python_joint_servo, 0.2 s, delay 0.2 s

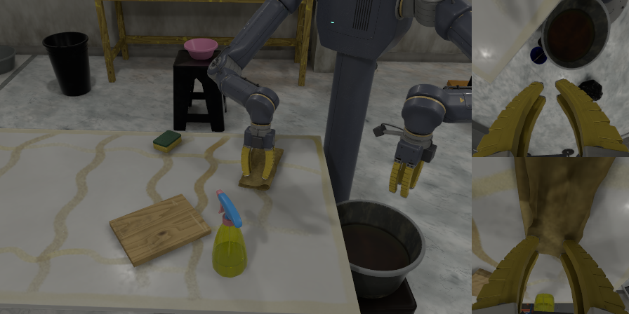R joints 46 18 -65 96 76 -109 -106, 574 -25 30, 20 10 -98, -42 91 1, 41. L joints 59 60 -59 103 116 -119 -12, 550 420 188, 0 0 -100, -100 0 0, 21. Camera 1504 650 902, -63 -52 -57, -64 77 0
right.servo_j([0.800, 0.316, -1.140, 1.675, 1.328, -1.905, -1.842])
right.gripper.move(0.041)
left.servo_j([1.022, 1.039, -1.036, 1.789, 2.020, -2.073, -0.207])
left.gripper.move(0.021)

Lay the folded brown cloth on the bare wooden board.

right.servo_j([0.780, 0.312, -1.144, 1.648, 1.286, -1.862, -1.877])
right.gripper.move(0.040)
left.gripper.move(0.020)
